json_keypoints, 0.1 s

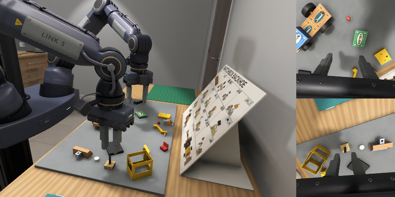R 522 -244 76, 0 0 -100, -98 21 0, 26. L 515 44 106, -1 0 -100, 73 68 -1, 61. Base. Camera 686 -622 369, -17 92 -35, 98 21 7
{"right": {"points": [522.7, -244.6, 195.6, 544.6, -249.3, 75.5, 499.9, -239.5, 75.7]}, "left": {"points": [515.8, 44.6, 225.7, 544.5, 71.5, 105.4, 485.7, 16.5, 106.1]}, "base": [0.0, 0.0, 0.000]}

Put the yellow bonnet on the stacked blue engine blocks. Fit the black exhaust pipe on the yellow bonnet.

{"right": {"points": [522.7, -244.8, 195.6, 544.5, -249.4, 75.5, 499.8, -239.7, 75.7]}, "left": {"points": [563.0, 75.9, 224.6, 581.5, 111.9, 104.6, 545.3, 39.9, 104.5]}}
